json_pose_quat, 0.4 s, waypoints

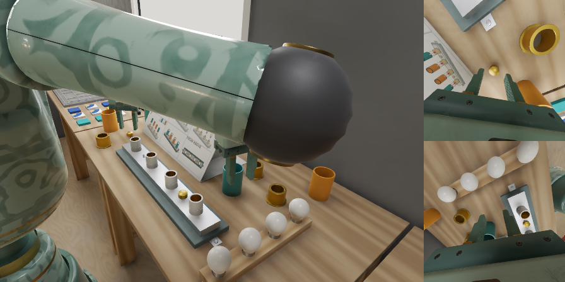R 374 -368 948, 1 -1 -100, -89 46 -1, 38. L 504 218 844, 1 0 -100, -50 87 0, 45. Base. Camera -55 -611 1298, 70 53 -48, 61 -79 2
{"right": {"position": [0.374, -0.368, 0.948], "rotation": [0.003, -0.520, 0.854, -0.006], "gripper": 0.038}, "left": {"position": [0.504, 0.218, 0.844], "rotation": [0.003, -0.258, 0.966, 0.000], "gripper": 0.045}, "base": [0.000, 0.000, 0.000]}

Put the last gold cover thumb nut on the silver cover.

{"left": {"position": [0.503, 0.217, 0.813], "rotation": [0.003, -0.258, 0.966, -0.002], "gripper": 0.009}}
